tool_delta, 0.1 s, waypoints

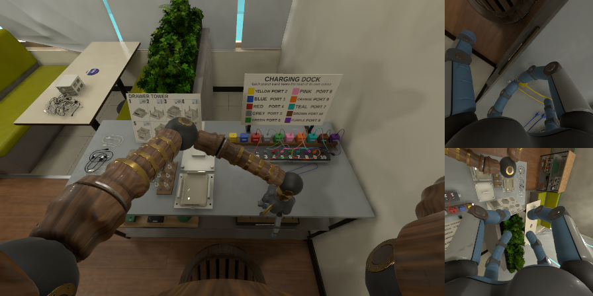R 128 76 510, -71 71 0, -50 -50 71, 56, tips 0 -38 179, 38 0 179, 0 38 179, -38 0 179. L 239 857 258, 0 100 0, -100 0 9, 9, tips 0 14 163, 116 0 177, 0 -14 163, -115 0 177. Base. Head 0 54. Camera 886, 0 81 58, 100 0 0

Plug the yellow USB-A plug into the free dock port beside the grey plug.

R501501500500500500501t500500500i500500500m500500500r500500500 L500500491501500499491t500496497i500500500m500507495r499500500 B500500500 E500504
